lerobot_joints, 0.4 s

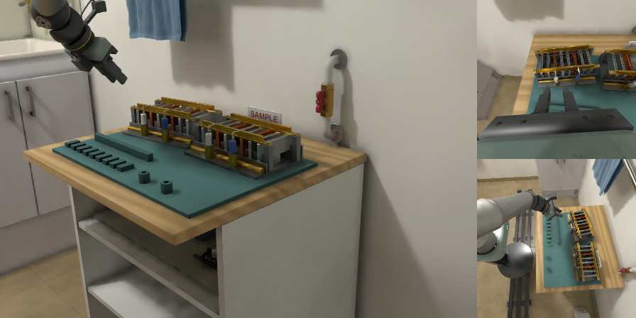R joints -135 -42 -102 136 65 -45 104, 512 147 181, 67 14 -73, 19 -98 -1, 24. Torso joints 455. Base. Camera -70 -950 400, 62 71 -34, 75 -66 -2
{"j1.pos": -135.3, "j2.pos": -41.9, "j3.pos": -101.7, "j4.pos": 135.5, "j5.pos": 64.7, "j6.pos": -45.1, "j7.pos": 103.8, "grip.pos": 22, "t1.pos": 455.3, "forward.pos": 0.0, "left.pos": 0.0, "turn_left.pos": 0.0}

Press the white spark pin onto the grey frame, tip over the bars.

{"done": true}
